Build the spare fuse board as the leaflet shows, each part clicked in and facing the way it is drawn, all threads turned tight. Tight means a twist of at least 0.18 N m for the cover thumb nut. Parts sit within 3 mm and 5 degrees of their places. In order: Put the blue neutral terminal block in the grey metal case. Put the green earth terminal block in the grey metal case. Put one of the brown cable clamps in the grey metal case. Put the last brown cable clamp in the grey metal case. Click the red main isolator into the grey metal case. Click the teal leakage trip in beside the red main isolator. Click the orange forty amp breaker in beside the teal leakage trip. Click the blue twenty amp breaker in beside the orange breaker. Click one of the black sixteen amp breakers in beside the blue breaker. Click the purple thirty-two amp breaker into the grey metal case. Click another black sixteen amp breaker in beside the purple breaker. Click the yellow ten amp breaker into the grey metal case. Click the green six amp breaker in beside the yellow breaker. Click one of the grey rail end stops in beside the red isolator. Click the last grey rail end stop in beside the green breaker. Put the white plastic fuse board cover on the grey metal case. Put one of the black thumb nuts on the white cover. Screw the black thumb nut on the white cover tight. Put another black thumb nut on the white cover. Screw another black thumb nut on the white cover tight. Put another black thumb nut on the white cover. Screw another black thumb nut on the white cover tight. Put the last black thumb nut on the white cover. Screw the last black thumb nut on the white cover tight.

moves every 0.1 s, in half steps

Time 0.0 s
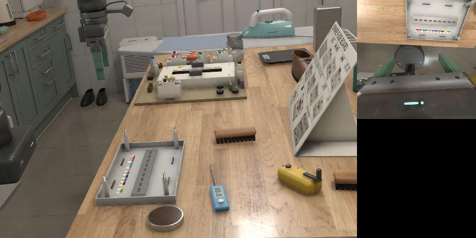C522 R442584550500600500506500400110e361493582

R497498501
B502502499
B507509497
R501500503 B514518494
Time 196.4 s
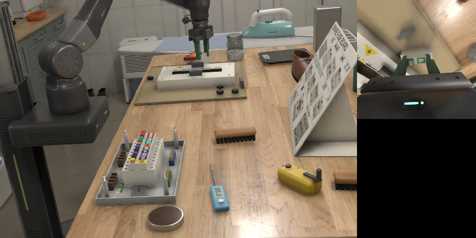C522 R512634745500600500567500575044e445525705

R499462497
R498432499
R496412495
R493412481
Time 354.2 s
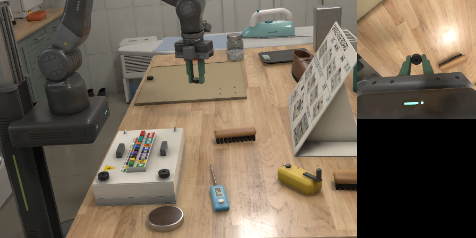C522 R502615604500600501590500457025e435502637

R477500446498462499500
R476500447499464502500
R476500447499464502500
R478500448500462500500
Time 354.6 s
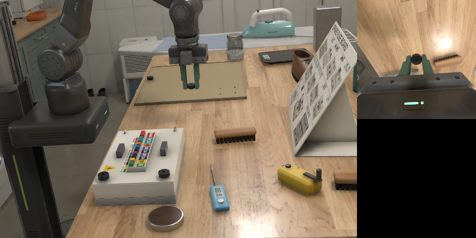C522 R497615592500600500599501484025e434502632

R478500448498462499500
R476500447498464499500
R476502447500464500500
R477502446500462500500
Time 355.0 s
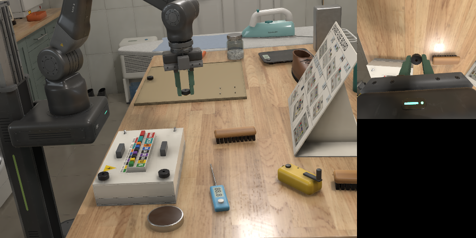C522 R493616580500600500599500512025e434503627

R479504447500462500500
R478504448498464499500
R476506447498464499500
R476506447500462500500
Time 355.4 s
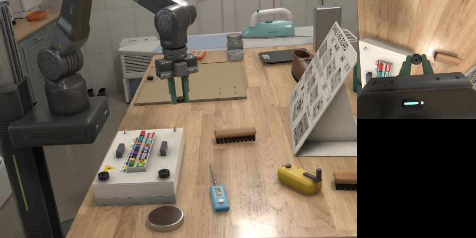C522 R489617568500600500592500539025e434505621

R476510447500462500500
R479516451500464500500
R483520463497472501500
R489520476497482501500
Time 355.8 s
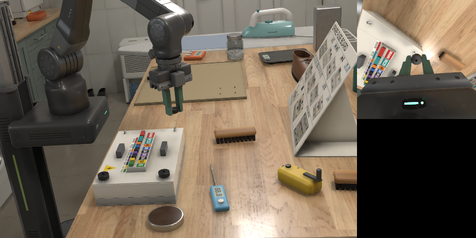C522 R485621557500600500580500561025e435508614

R494514491
R497504498500498500500
hold
hold
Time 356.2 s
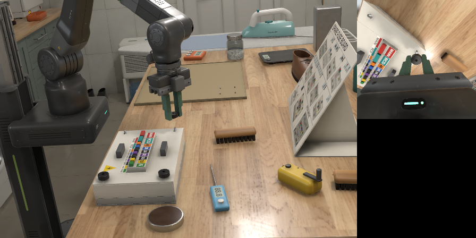C522 R484622556500600500577500564025e436509613

hold
hold
R497498505
hold
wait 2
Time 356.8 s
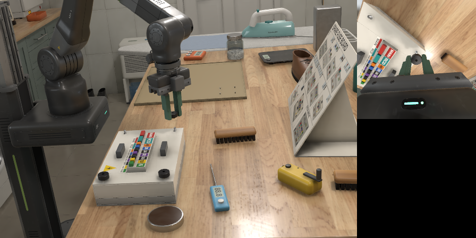C522 R484622556500600500577500564025e436508613

R499510502
R499524502
R500532500
R500530500
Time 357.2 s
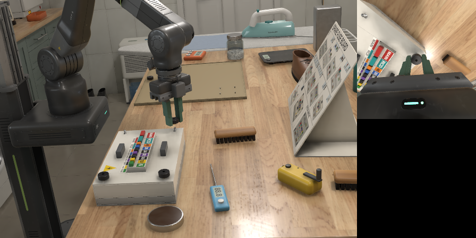C522 R484628556500600500577500564025e438510611

R499524502
R498516503
R498510503
R498508503
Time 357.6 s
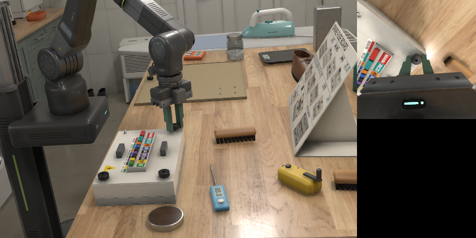C522 R484631556500600500577500564025e439512610

R498504503
hold
hold
R498504503500544500500
R499504502500588500500
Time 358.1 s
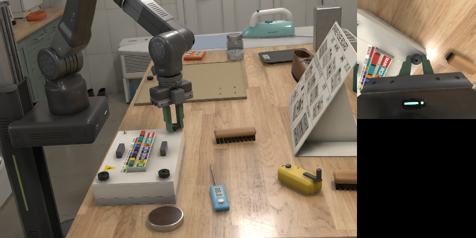C522 R484631556500600500589500546025e439512610

R499504502500604500500
R499504502500606500500
R499504502500608500500
R501504503498608499500
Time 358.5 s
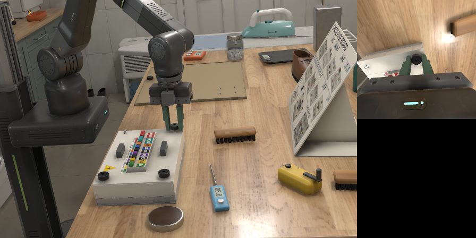C522 R484631556500600500595500469025e439512610

R501504503498606499500
R501504503500606500500
R501504503500606500500
R501504503500608500500
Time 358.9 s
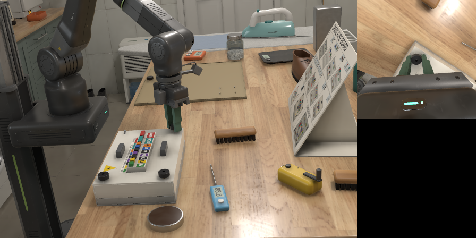C522 R484631556500600500546500411025e439512610

R502504501500608500500
R502504501498606499500
R502504501498606499500
R502504501500606500500
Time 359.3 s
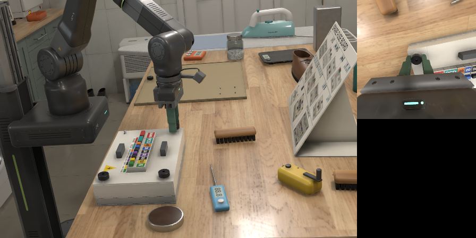C522 R484632556500600500470500405025e439512610

R503504499500608500500
R503504499498608499500
R501504498498606499500
R501504498498606499500
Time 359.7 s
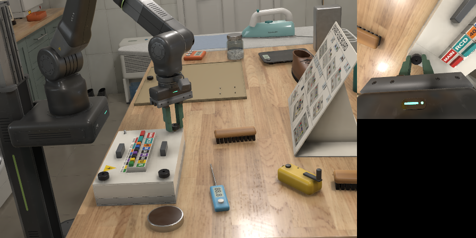C522 R484632557500600500411500454025e439512610

R501504498498608499500
R501504498500608500500
R501504498500606500500
R499504497498606499500
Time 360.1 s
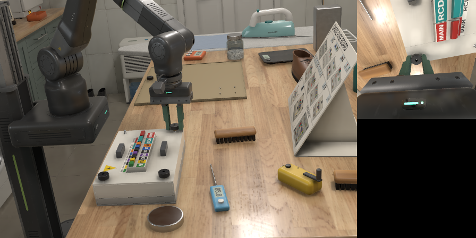C522 R484632557500600501405500530025e440512610

R499502497500606500500
R498502499500608500500
R498502499499608502500
R498502499499606502500
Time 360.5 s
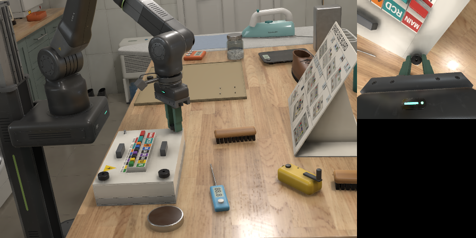C522 R484632556500600500454500589025e439512610

R498502499500606500500
R497502501500600500500
R497502501499564502500
hold
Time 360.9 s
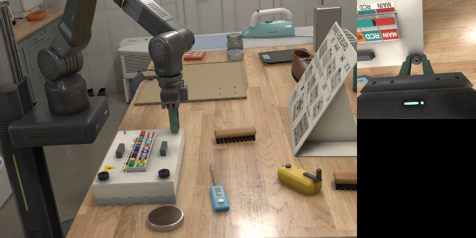C522 R484632556500600500509500600025e439512610

R497502501500504500500
hold
R497502501500500500510
hold
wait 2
